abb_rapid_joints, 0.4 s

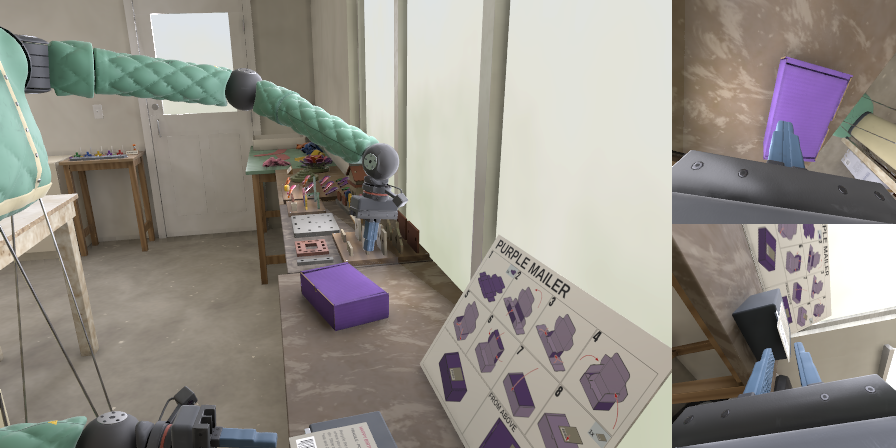R joints -13 42 -13 106 -64 -22 14, 690 -461 79, 100 -3 -9, 9 -1 100, 29. L joints 82 27 -105 72 98 -74 -25, 890 129 157, -16 -7 -98, -91 -37 17, 0. Torso joints 867. Base. Camera 779 -999 560, 3 96 -29, 100 -4 -4
T_ROB_R: MoveAbsJ [-13.5,42.3,-12.8,105.7,-64.4,-22.4,13.9], vmax, fine, tool0;
T_ROB_R: g_MoveTo 29.4;
T_ROB_L: MoveAbsJ [82.0,27.2,-104.7,72.1,98.0,-73.7,-25.1], vmax, fine, tool0;
T_ROB_L: g_MoveTo 0.0;
Set_torso [867.1];
Set_base [0.0,0.0,0.0];

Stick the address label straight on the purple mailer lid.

T_ROB_R: MoveAbsJ [-11.1,42.1,-13.9,104.0,-63.2,-22.0,12.9], vmax, fine, tool0;
T_ROB_L: MoveAbsJ [81.9,27.1,-104.7,71.9,98.1,-73.8,-25.2], vmax, fine, tool0;
Set_base [0.0,0.1,0.0];
